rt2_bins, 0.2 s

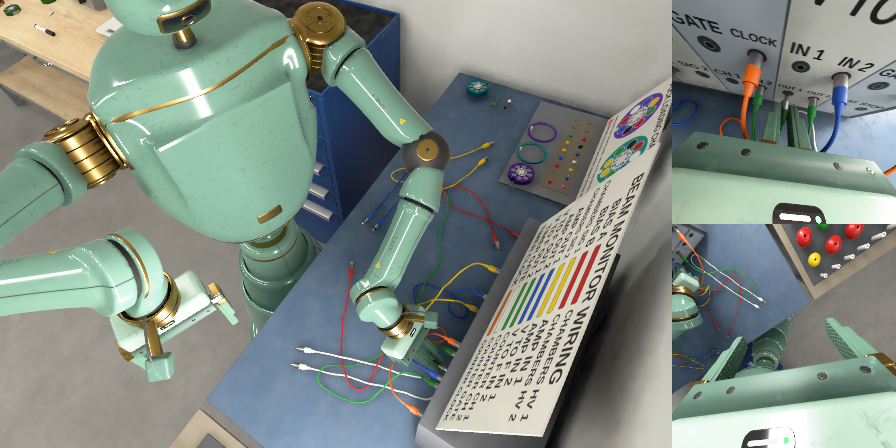R 419 -224 405, 0 0 -100, 0 -100 0, 110. L 580 118 68, 63 26 -74, 37 -93 -1, 11. Base. Camera 749 -115 993, -52 23 -82, 55 83 -11

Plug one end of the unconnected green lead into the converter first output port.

0 128 128 128 128 128 128 0 133 130 128 128 128 128 255 128 128 128
